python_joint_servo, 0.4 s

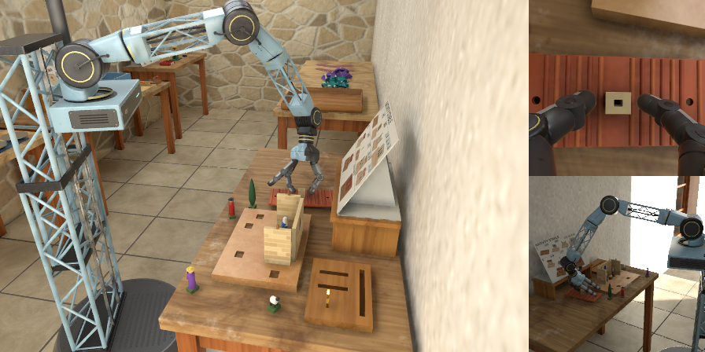R joints -1 73 15 77 131 -56 56, 768 15 62, -15 -44 -89, -97 22 5, 45, tips 0 -35 176, 30 123 159, 0 33 178, -30 124 157. Torso joints 748. Camera 484 -1308 789, 9 89 -45, 99 -11 -2
arm.servo_j([-0.018, 1.275, 0.255, 1.348, 2.289, -0.975, 0.984])
arm.gripper.move(0.045)
arm.move_thumb(0.000, -0.035, 0.176)
arm.move_index(0.030, 0.123, 0.159)
arm.move_middle(0.000, 0.033, 0.178)
arm.move_ring(-0.030, 0.124, 0.157)
torso.move(0.748)

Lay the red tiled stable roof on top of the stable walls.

arm.servo_j([-0.029, 1.283, 0.238, 1.344, 2.302, -0.960, 0.979])
arm.move_thumb(0.000, -0.036, 0.176)
arm.move_index(0.030, 0.126, 0.156)
torso.move(0.747)
